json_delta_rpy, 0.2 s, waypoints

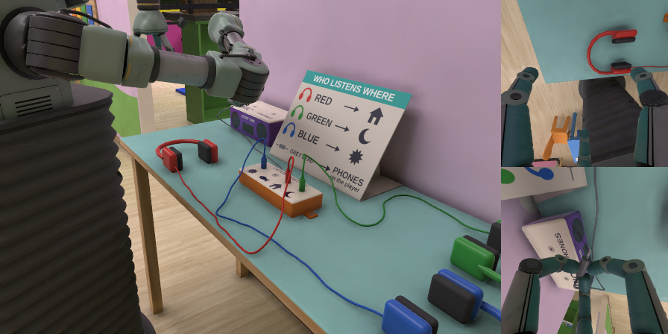R 636 -203 877, 36 -4 -93, -38 91 -19, 11, tips 0 -16 132, 10 7 131, -11 6 131. L 442 -22 997, 0 0 -100, 0 -100 0, 142, tips 0 82 147, 71 -41 147, -71 -41 147. Camera -374 -880 1196, 77 50 -40, 55 -84 0

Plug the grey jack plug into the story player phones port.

{"right": {"position": {"x": 43.2, "y": -13.3, "z": 13.9}, "rotation": {"roll": 4.9, "pitch": -8.9, "yaw": -12.9}, "grip": 0.00, "thumb": {"thumb_x": 0.0, "thumb_y": 10.4, "thumb_z": -6.1}, "index": {"index_x": -4.1, "index_y": -8.8, "index_z": -5.2}, "middle": {"middle_x": 4.0, "middle_y": -8.0, "middle_z": -4.3}}, "left": {"position": {"x": 0.8, "y": -1.0, "z": -0.3}, "rotation": {"roll": -0.1, "pitch": 0.1, "yaw": 0.0}}}
